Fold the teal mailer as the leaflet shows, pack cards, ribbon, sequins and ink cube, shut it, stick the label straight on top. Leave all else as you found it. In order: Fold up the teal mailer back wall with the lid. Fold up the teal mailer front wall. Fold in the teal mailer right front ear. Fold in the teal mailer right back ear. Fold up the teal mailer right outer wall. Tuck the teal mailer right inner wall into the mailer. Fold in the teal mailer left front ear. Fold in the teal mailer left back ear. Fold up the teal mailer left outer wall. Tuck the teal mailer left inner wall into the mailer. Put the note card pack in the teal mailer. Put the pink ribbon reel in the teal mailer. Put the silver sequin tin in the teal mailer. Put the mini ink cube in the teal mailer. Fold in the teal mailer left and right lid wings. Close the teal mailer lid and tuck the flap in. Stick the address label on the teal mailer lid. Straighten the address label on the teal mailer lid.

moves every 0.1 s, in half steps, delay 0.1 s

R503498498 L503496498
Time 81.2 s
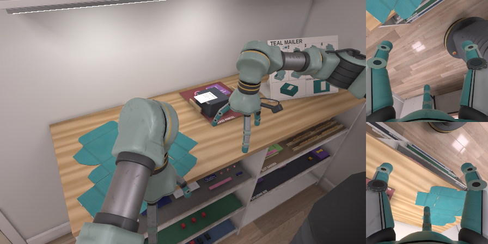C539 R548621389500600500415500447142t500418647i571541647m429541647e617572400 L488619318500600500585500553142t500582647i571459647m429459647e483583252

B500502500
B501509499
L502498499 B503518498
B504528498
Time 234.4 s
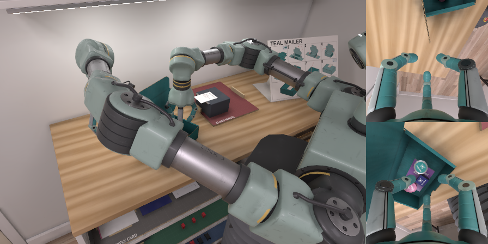C539 R503636424500600500585500447053t500465646i530517647m470517646e567582455 L447622389503600498596497472045t500531647i527485647m474485647e479566328

R595454637500454500500
R566462612499428498500
R534470584499400498500
R506478559502378499500 L501498497
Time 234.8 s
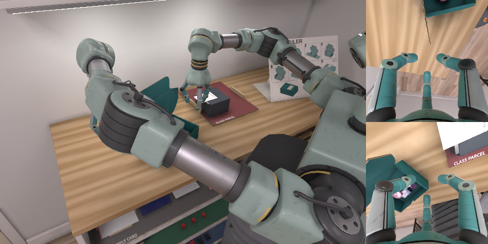C539 R518629445499600500594501467053t500465646i530517647m470517646e586576465 L448622390503600498596497472046t500531647i527485647m474485647e479566328

R490482547502366499500
R485482543503360501500
R484482541500358500500
R484482541500358500500
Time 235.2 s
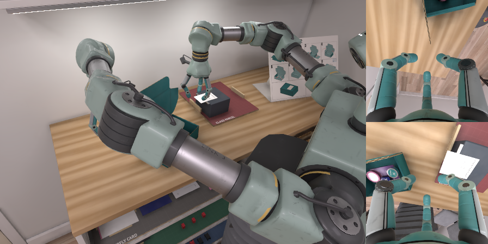C539 R518627453500600500597500524053t500465646i530517647m470517646e588571465 L447622390503600498596497472046t500531647i527485647m474485647e479566328

R483482539500358500500
R472484536500358500500
R462486531500358500500
R450486526497362499500
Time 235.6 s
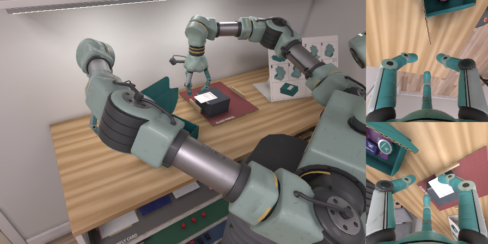C539 R515625460500600499553500585053t500465646i530517647m470517646e586567463 L447622390503600498596497472046t500531647i527485647m474485647e479566328

R443488521497370499500
R444488515497386499500
R451490511497404499500
R464492506497426499500
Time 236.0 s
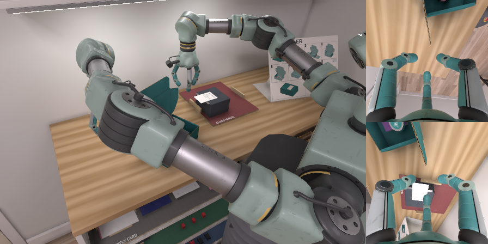C539 R506623465502600498476502597053t500465646i530517647m470517646e576565456 L447622390503600498596497472046t500531647i527485647m474485647e479566328

R475494505500446500500
R487496501500466500500
R496496500
hold
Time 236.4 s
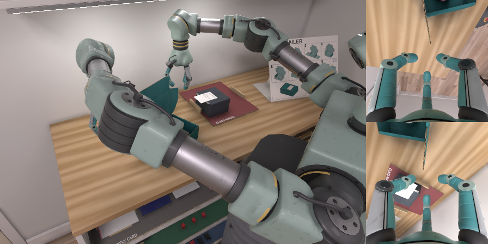C539 R501622466503600498444504583053t500465646i530517647m470517646e569566451 L447622390503600498596497472046t500531647i527485647m474485647e479566328

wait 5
R503498496
L504496500
hold
hold
L503498498
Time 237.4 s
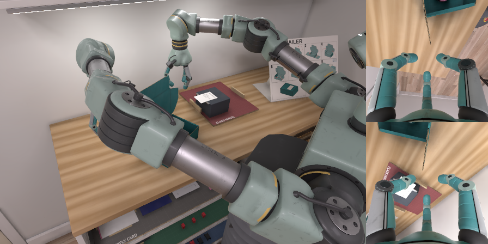C539 R501622466503600498441504581053t500465646i530517647m470517646e568566451 L447622390503600498596497472046t500531647i527485647m474485647e479566328

R505498497
hold
R499498489i498499500m501500500 L510498506
R488496475501500502500t500504499i493496498m506497498 L521498520501500502500
R477498455502500503500t500503500i497498500m503499500 L535498538502500503500
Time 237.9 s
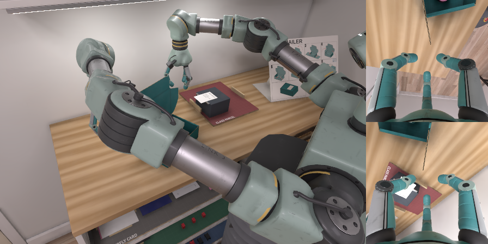C539 R501622466503600498441504581053t500465646i530517647m470517646e568566451 L447622390503600498596497472046t500531647i527485647m474485647e479566328

R468498440t500503500i496498499m503498500 L546498552
R466498436502500503500t500507498i491495497m509495497 L549496555502500503500
R469498442502500503500t500501500i499499500m501499500 L545496551504500503500
R477498455t500499501i504502501m498501501 L535498538
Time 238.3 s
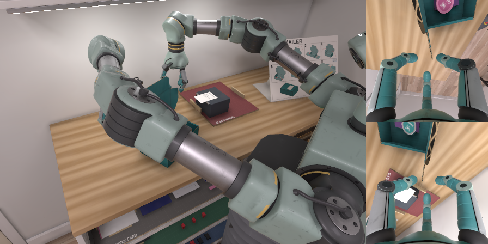C539 R496622458502600499441502581041t500470646i523513645m476514645e566565448 L453622397501600499596498472046t500531647i527485647m474485647e481565333

L522498522
L512498509501500502500
R502496495
hold
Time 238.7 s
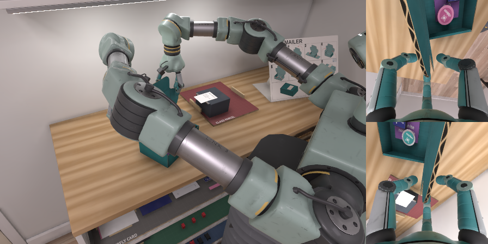C539 R493622453501600499441501581045t500469647i526515646m474515646e563565446 L457622402500600500596500472046t500531647i527485647m474485647e483566336

hold
R505498497t500504500i497499500m503498500 L504498495t500496500i496502500m504502500
R506498494t500505500i497498500m504498500 L506498494t500495500m505503500
Rt500505500i497498500 L508498493500502500500t500495500i496503500
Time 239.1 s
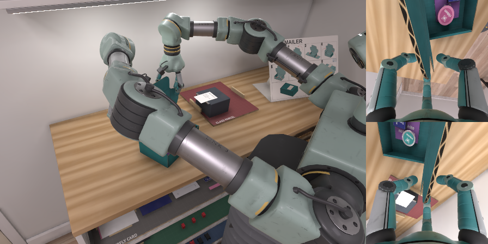C539 R493622453501600499441501581044t500470647i526515646m474515646e563565446 L457622403500600500596500472044t500530647i526485647m474485647e483565336

R508498493500498500500t500505500i497498500m504498500 L509496495t500495500i496503500m505503500
R509498495t500505500i497498500m504498500 L509496495t500495500i496503500m505503500
R510498494t500505500i496498500m504498500 L509496495t500495500i495502500m505503500
R510498494t500505500m504498500 L508498493500502500500t500495500i495502500m505503500
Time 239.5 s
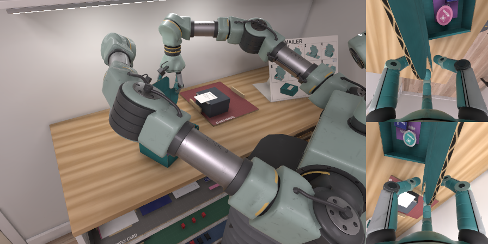C539 R493622452501600499441501581034t500476647i523513646m479513646e564565447 L458622402500600500596500472032t500524647i522488647m480488647e482565335

R509498492501498502500t500505500i496498500m504498500 L509498492t500495500i495502500m505503500
Rt500505500m504498500 L509498492t500495500i496503500m505503500
R508496493t500505500i497498500m504497500 Lt500495500i496503500m505503500
R508496493500498500500t500505500i496498500m504497500 L509498495500502500500t500495500i495503500m505503500
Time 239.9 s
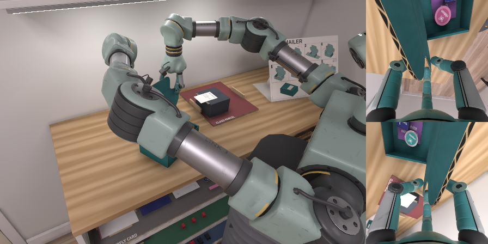C539 R494622452500600500440500580022t500483647i518511646m484510646e566565448 L459622401500600500596500471018t500517647i515491647m486492647e482565334

R508496493t500505500m504497500 L509498495t500495500i495503500m505503500
R508498493t500505500i496498500m504497500 L510498494t500499500i495503500m506503499
R508498493500498500500t500500499m505497500 L509498495500502500500t500501500i495503500m506504499
R508498493t500499499i496498500m505496499 L508498493i495503500m505504499
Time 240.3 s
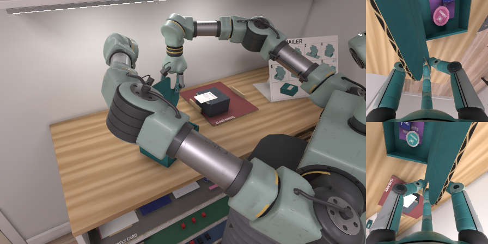C539 R495622451500600500440500580013t500488647i515509646m488508647e566564448 L460622401500600500595500470007t500512647i510494647m491494648e482565333

R509498492500500500500i496498500m505496499 L509498495500500500500i495503499
R510498490501512502500i496498500m505496499 L512498493501486502500t500491496i490505493m510507493
R511498487501528502500i496498500m505497500e504510511 L515498494504472503500t500483491i481510486m519512485
R513498483502548503500i496497500m504497500 L520498491504452503500t500478487i475513479m526515477e488510486
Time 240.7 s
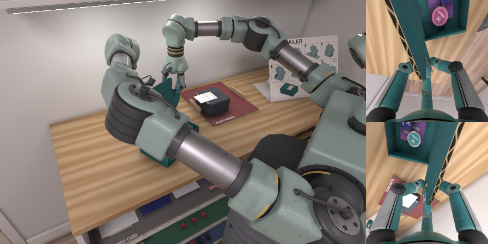C539 R496622450500600500440500580007t500486647i510506646m492505647e567564449 L461622400500600500596500471002t500513647i506498647m494496647e481564332

R517498481503562505500i496497500 L523496492505440504500i476512481m525515479
R518500479502570508500i495497500 L527498491506430503500
R516500475503572510500t500504499i495497497m507494496 L528500493507428505500
R515500473501574511500t500512495i486492490m517488488 L531500494510426506500
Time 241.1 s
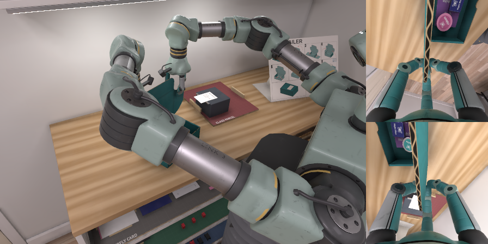C539 R498622448498600501461498592004t500486647i508504647m494505648e570565452 L463622399498600501600502494000t500510646i505499645m496496646e479565329

R514502472501574511500t500519489i477488481m526483478 L532500496510426506500
R511502471500574512500t500519488i476488480m528482476 L531502498510424506500
R511504471501574513500i475488480m527482476 L532502500512426505500
R508504470499574514500t500518489i476488481 L531502501514426504500t500481489
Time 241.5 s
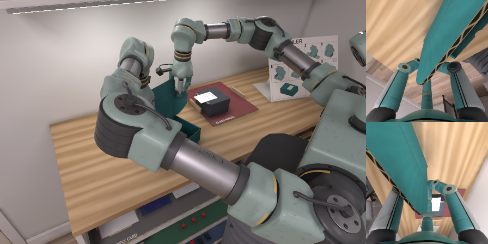C539 R500622445494600504500496600000t500490645i506501645m496505647e573566455 L467623399494600504594505533000t500510645i505498645m495497646e478566325

R508504470499574514500 L531504501514426504500
R506506469497574515500m527482477 L530504504515426503500
R507510468498572517500 L531508503518428504500
R514516467503562526500 L536514496524438510500e487528485
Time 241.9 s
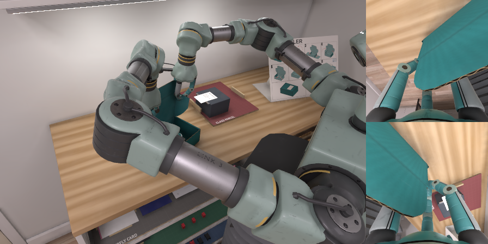C539 R501623440488599508544498590000t500491645i506501645m496505647e575567457 L472624399488599508570503572000t500509645i505497645m495497646e477567324

R523526464510550534500 L542524488529450518500e483534473
R536540462519532542500 L547538478535468533500e481534467
R544554459527516549500 L551550472536484544500e483534470
R546568463533506555500 L550560470538494552500e486534480
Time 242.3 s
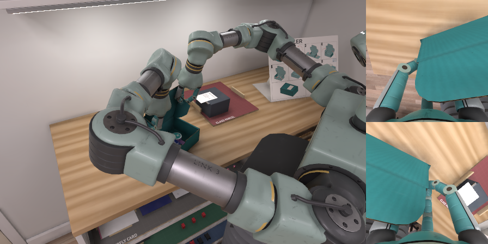C539 R504625436476596517569504573000t500491645i505502645m496504647e579570460 L477627398476596516545496589000t500509645i504497645m495497646e474571320

R542576465535500554500 L548566471538500552500
R534576471531498547500 L541564475534502545500
R526568476522498536500e481520495 L533556481528502537500e503506526
R516550484515498522500e479504491 L524536489517502522500e509494527
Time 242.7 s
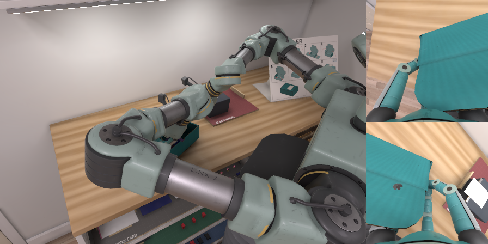C539 R510634431451579535568510572000t500491645i506502645m497504647e583575464 L483636394451580533544490589000t500509645i504497645m494497646e473576318

L515518494e506490519
Le502494508
hold
hold
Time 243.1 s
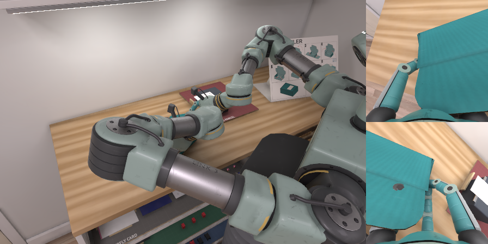C539 R512639429442570540566513574000t500491645i508502646m498504647e580575462 L486641393443572539545488588000t500509645i504497645m494497646e474575321

R497510499497502495500
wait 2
R497506499t500509495i485493491m513491490 L502494499t500490495i488508492m514508491
R500504500496502493500t500501500i499500500m500500501 L501492497497502499500t500499500i499500500m501500500
R501500502t500499500i501501500m499501500 L501488497t500501500i501499500m499499500
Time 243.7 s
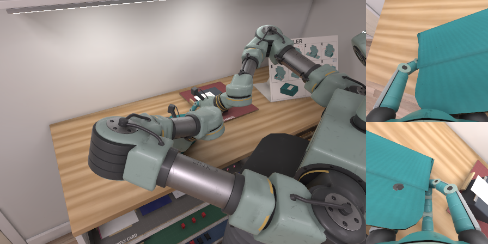C539 R512639429442570540566513574000t500490645i508502646m498504647e580575462 L486641392443572539545488588000t500509646i504496645m494497647e474575321

R502496503495500491500t500497500i501501500m498501500 L502488495496502497500t500502499i502499499m498499499
R504492503t500496499i502501499m497501498 L502488495t500504499i503499499m498499499
R507488501496500493500t500491500i506505499m490504499 L502488492497500495500t500509500i509496500m492496499
R522490490491500489500t500490501i507506500m487505500 L518490483492500491500t500509501i512495501m490494500
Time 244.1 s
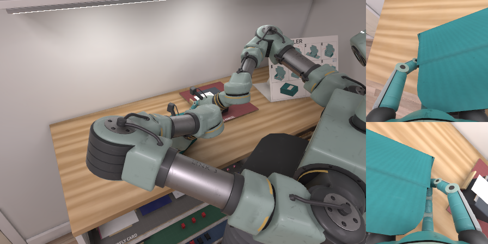C539 R512639430444573539567512573005t500487645i511503646m496506647e581574463 L486640392444574539546488588005t500512645i507494646m492495647e474574320

R538490486487500482500t500495501m489504500 L526490469487500482500t500504501i509496501m489495500
R558488504480500472500t500500501m494501500 L515488446480500472500t500501501m494497500
R569484532476500465500i501502500m497500500 L492484424476500465500i501500500m499499500
R569480557475500464500i500501500 L468482415475500464500m501500500
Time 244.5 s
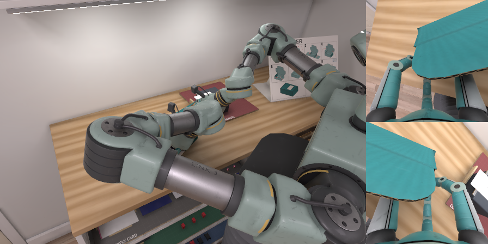C539 R516639428449578536568511573023t500479646i517508646m485510646e584573464 L488639389449578536545489589025t500520646i517490646m482490646e473573317

R561482567477500467500 L457482419477500467500m502501500
R543486552483500478500 L465486442485500477500
hold
L492496486
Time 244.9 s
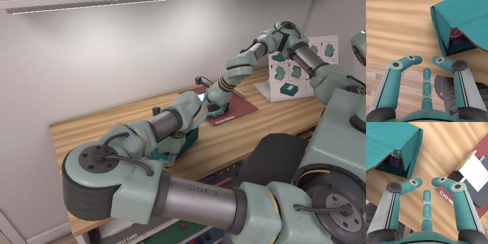C539 R526637436465590525569507572024t500480646i518510646m483510646e599572470 L484637377464590524543493590025t500520647i518490646m482490646e471573300

hold
hold
L502498499500500500500
hold
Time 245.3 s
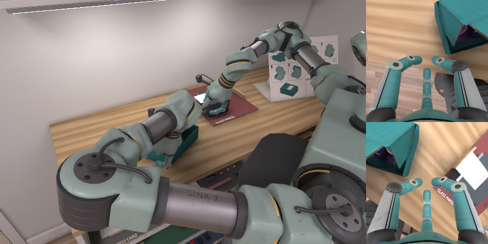C539 R528636439468592522570507571024t500480646i518510646m483510646e601572470 L482636374468592522543493590024t500520647i518490646m483490646e471573298

hold
R501498502 L500498500
hold
hold
R500498500
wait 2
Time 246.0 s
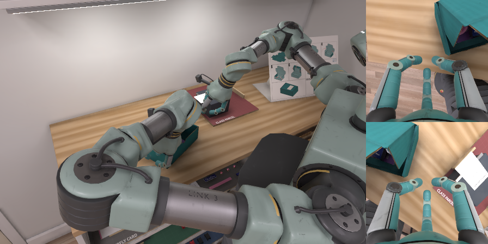C539 R528636439468592522570507571024t500480646i518510646m483510646e601572470 L482636374468592522543493590024t500520647i518490646m483490646e471573298

hold
R503488496497504499500t500505500i496498500m504498500 L496498500509490488500t500508500i507496500m493496500
R502476495496506497500 L490498503519478478500t500517500i514492500m485492500
R500464491495510498500t500505500i496498500m504497500 L482500505528468464500t500523500i520488500m479488500
R499456489494512497500t500505500i496498500m504497500 L479500507531462457500t500526499i523487500m477487500
